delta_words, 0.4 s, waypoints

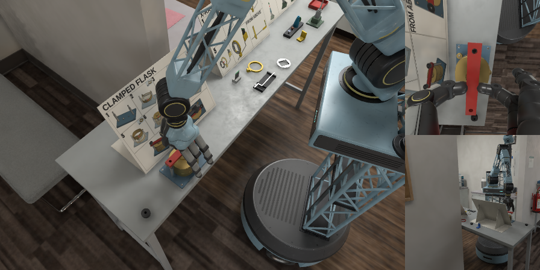R -67 815 491, 3 100 3, 78 0 -62, 17, tips 0 -22 156, 30 95 177, 0 19 159, -30 95 176. Base. Camera 924, 0 83 56, 100 0 0

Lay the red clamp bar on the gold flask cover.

R right 1 down 10 away 1 close 15t500513493i500501499m500477486r500500500 B500500500
